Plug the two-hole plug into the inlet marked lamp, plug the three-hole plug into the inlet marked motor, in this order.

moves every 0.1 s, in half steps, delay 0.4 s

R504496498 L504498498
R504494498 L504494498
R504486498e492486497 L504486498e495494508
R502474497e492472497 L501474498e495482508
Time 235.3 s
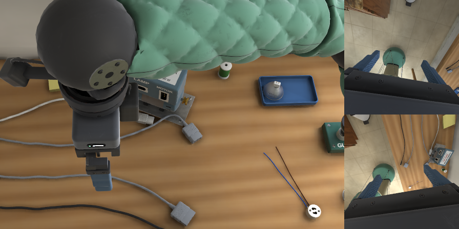C562 R487637310500600500493500600110e588639359 L476649171500600500493500600110e503648061

R502460497e492460497 L503462499e496470507
R504452498e493454496 L504454498e495464508
R504444498e492448495 L504446498e496458510
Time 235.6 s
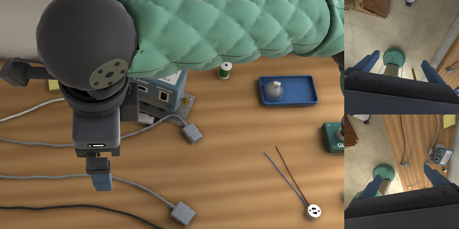C562 R487637310500600500493500600110e588639359 L477649171500600500493500600110e503648061

R504444498e492448495 L502446497e496458510
R502450497e492452495 L502450497e495460508
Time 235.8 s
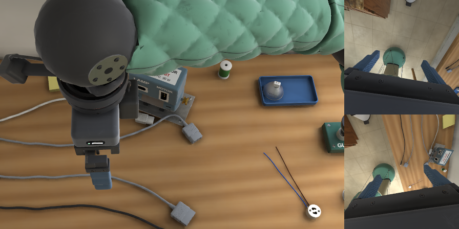C562 R487635310500600500493500600110e588636359 L476646171500600500493500600110e503646061

R503458499e492456497 L504456498e495466508
R503456499e492456497 L503456499e495464508
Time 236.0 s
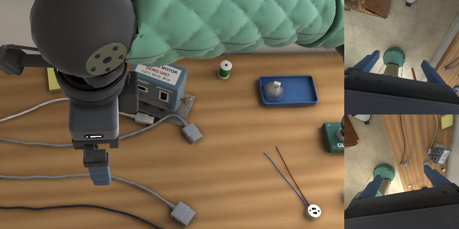C562 R487630310500600500493500600110e588632359 L476642171500600500493500600110e503642061

R504452498e492452497 L503454499e495462508
R504452498e492450497 L504452498e495460508
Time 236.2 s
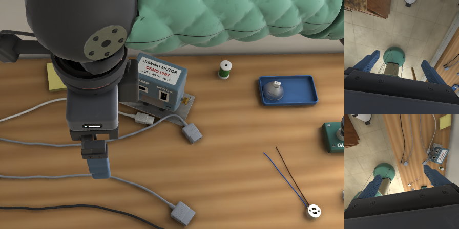C562 R487625310500600500493500600110e588627359 L476636171500600500493500600110e503637061

R504452498e492450497 L504452498e496460507
R502450497e492448497 L502450497e496458507
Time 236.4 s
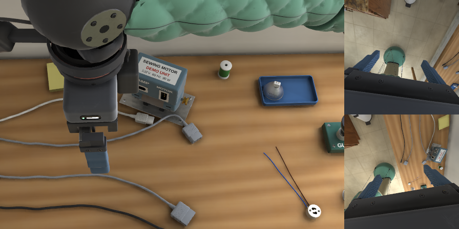C562 R487621310500600500493500600110e588623359 L476632171500600500493500600110e503633061

R503452495e492450497 L502454497e496460507
R504450498e492450497 L504452498e495460508
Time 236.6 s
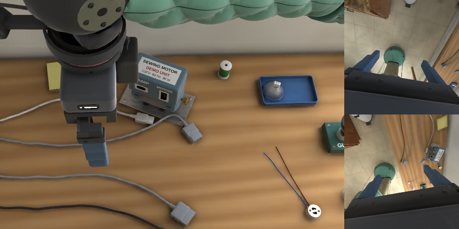C562 R487616310500600500493500600110e588618359 L476628171500600500493500600110e503628061

R504448498e493448496 L504450498e495458508
R504450498e493450496 L504452498e495460508
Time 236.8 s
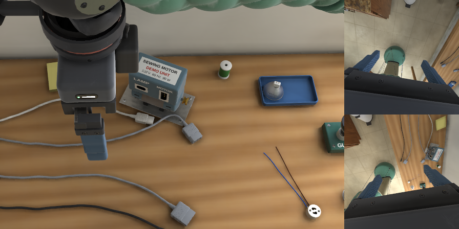C562 R487611310500600500493500600110e588614359 L476623171500600500493500600110e503623061

R504452498e490452496 L504454498e495462508
R504454498e490452496 L504454498e495462508
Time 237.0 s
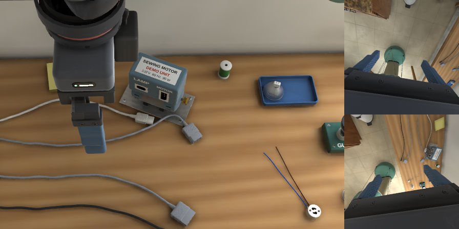C562 R487607310500600500493500600110e588609359 L476618171500600500493500600110e503618061

R502452497e492450497 L503452499e495460508
R502456497e492452497 L504456498e495462508
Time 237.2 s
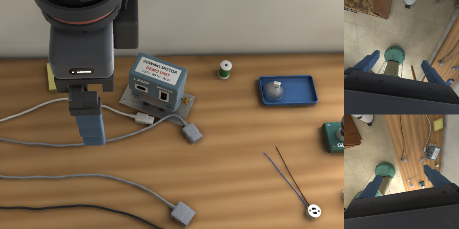C562 R487602310500600500493500600110e588604359 L476613171500600500493500600110e503614061

R504462498e494456499 L504462498e494466506
R504472498e494468499 L502474497e494478506
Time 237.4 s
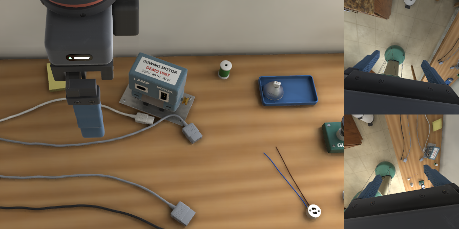C562 R487597310500600500493500600110e588599359 L476609171500600500493500600110e503609061

Re492480497 L502484497
hold
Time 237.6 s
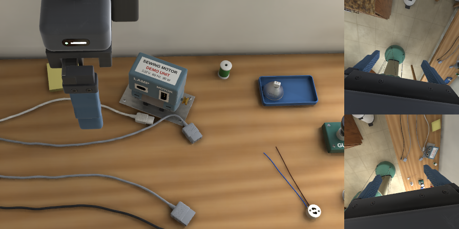C562 R487593310500600500493500600110e588595359 L476604171500600500493500600110e503604061

hold
hold
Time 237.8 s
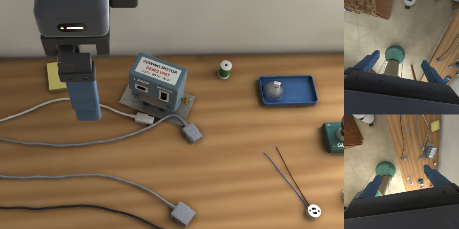C562 R487589310500600500493500600110e588591359 L477600171500600500493500600110e503600061

hold
R503522507500504500494
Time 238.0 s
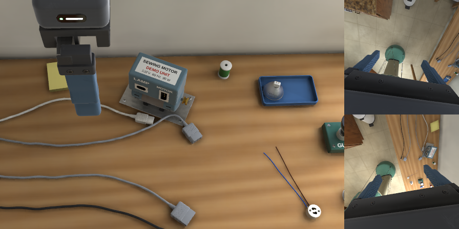C562 R487587310500600500493500600110e588589360 L477599171500600500493500600110e503598061

R499552516500506500483e490546513
R495586527500510500500e488574519
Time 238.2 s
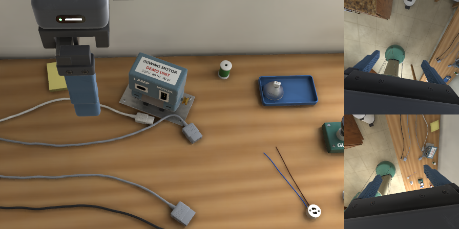C562 R487587310500600500493500600110e588589360 L476599171500600500493500600110e503599061

R492602535500512500488e495584520 L502498501
R494614541501512498500
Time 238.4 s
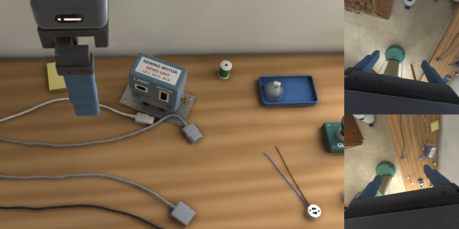C562 R486587310500600500493500600110e588589360 L476599171500600500493500600110e503598061

R495614539501512498489
R495616539499512497500
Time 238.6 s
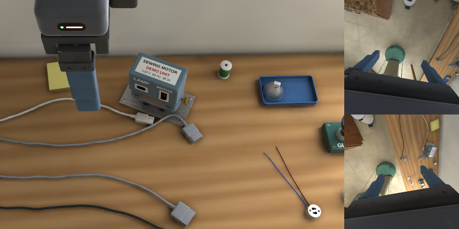C562 R486593311500600500495500600093e588594361 L477599171500600500493500600110e503598061

R495614539499512497489
R495610542499510497500
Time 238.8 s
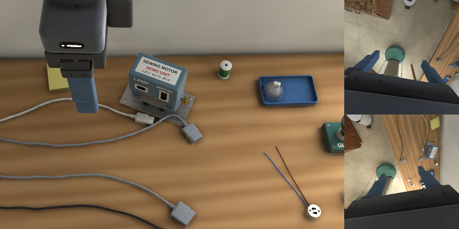C562 R485604315500600500499500600081e588603364 L476599171500600500493500600110e503598061

R495616546499510497489
R494612548499510497500
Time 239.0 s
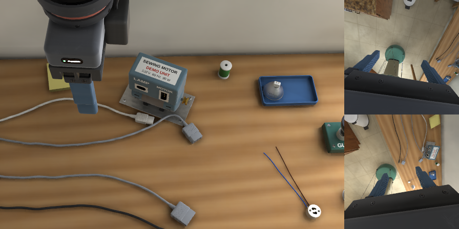C562 R484616320501600500503500600070e590611365 L476599172500600500493500600110e503598061

R496614549500508496490
R497612550500508496500
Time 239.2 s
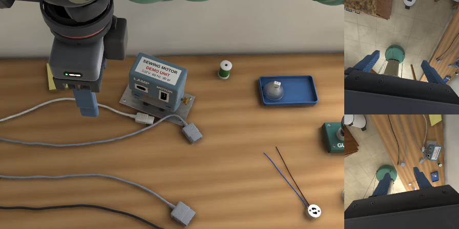C562 R483628324502600499508500600059e592619367 L476599171500600500493500600110e503598061

R498610548502508497493
R499610551499506497500
